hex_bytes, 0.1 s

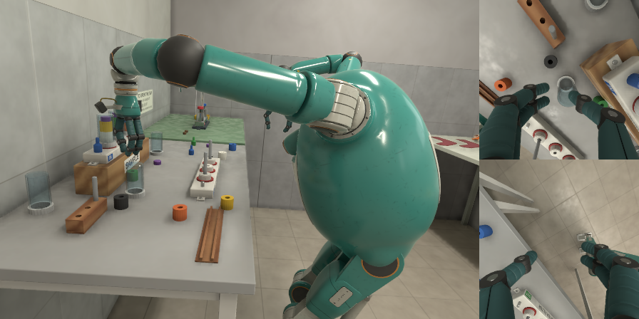R 187 232 1366, 0 100 0, 88 0 -47, 68, tips 0 -43 146, 12 42 147, -12 41 147. L -297 229 827, 0 100 -2, -74 2 67, 29, tips 0 23 146, 12 -23 147, -12 -22 146. Base. Camera 386, 2 28 96, 100 -7 0

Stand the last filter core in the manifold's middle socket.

80080080080080080076B80080080080080080080080080090C7D983A7F67F8802C56800800800800800800800800800800800800
